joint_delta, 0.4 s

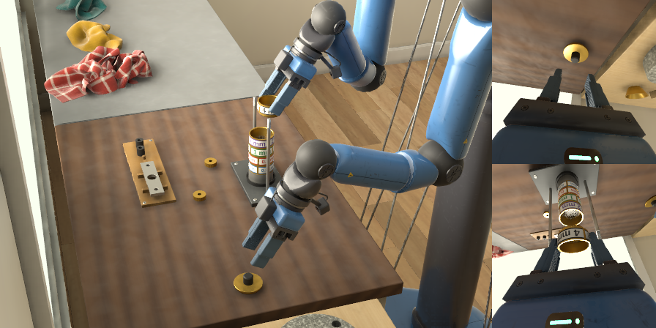R joints -39 -2 144 -22 -112 25, 401 -60 216, 57 0 -82, 0 100 0, 56. L joints 10 3 112 6 -84 -10, 550 274 86, 51 -1 -86, 2 100 0, 46. Torso joints 755. Base. Camera 914 1334 1028, -26 -79 -55, -95 31 0

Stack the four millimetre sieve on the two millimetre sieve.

R507471452518548531490 L500501499500501500500 B500500500
